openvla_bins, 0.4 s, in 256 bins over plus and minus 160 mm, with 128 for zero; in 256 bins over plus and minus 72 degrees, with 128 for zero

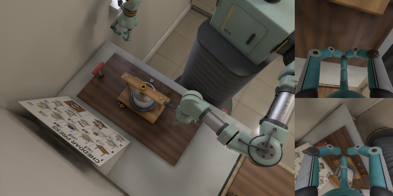R -119 -305 1000, -28 39 88, 96 19 22, 17, tips 0 -17 132, 14 9 132, -14 8 133. L 168 101 998, 1 35 94, -12 -93 35, 10, tips 0 12 132, 12 -7 133, -11 -6 133. Base. Camera 1031, 0 -35 -94

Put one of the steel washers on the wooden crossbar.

128 128 128 128 128 128 31 128 128 128 128 128 128 128 128 128 85 83 72 128 128 128 0 128 128 128 128 128 128 128 128 128 128 128 128
